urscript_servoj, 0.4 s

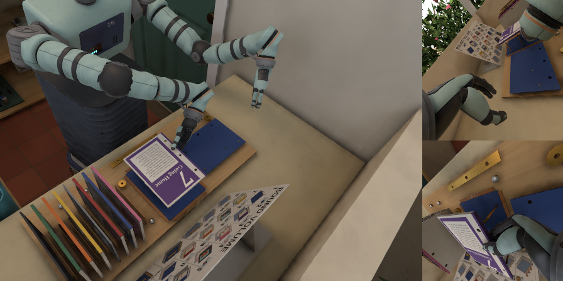R joints 109 17 -108 68 130 -139 20, 559 -135 112, 25 -96 9, 5 -8 -100, 1, tips 13 32 105, 19 45 105, 4 46 105. L joints 75 13 21 66 81 -137 4, 659 177 167, 0 0 -100, -53 85 0, 39, tips 12 -14 104, 18 -65 105, 4 -65 106. Torso joints 181. Base. Camera 910 -555 858, -29 55 -78, 81 58 10
servoj([1.9066, 0.2934, -1.8901, 1.1942, 2.2619, -2.4197, 0.3423]) # right
rq_move(251) # right
set_thumb([0.013, 0.032, 0.105]) # right
set_index([0.019, 0.045, 0.105]) # right
set_middle([0.004, 0.046, 0.105]) # right
servoj([1.3171, 0.2351, 0.3752, 1.1512, 1.4126, -2.3863, 0.0729]) # left
rq_move(131) # left
set_thumb([0.012, -0.014, 0.104]) # left
set_index([0.018, -0.065, 0.105]) # left
set_middle([0.004, -0.065, 0.106]) # left
set_torso([0.181])
set_base([0.000, 0.000, 0.0000])

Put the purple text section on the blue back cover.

servoj([1.8881, 0.2756, -1.9143, 1.1947, 2.2143, -2.4047, 0.3774]) # right
rq_move(255) # right
set_thumb([0.018, 0.062, 0.089]) # right
set_index([0.016, 0.028, 0.096]) # right
set_middle([0.004, 0.035, 0.100]) # right
set_thumb([0.012, -0.013, 0.104]) # left
set_index([0.018, -0.066, 0.105]) # left
set_middle([0.004, -0.066, 0.106]) # left
set_base([0.000, 0.000, 0.0001])
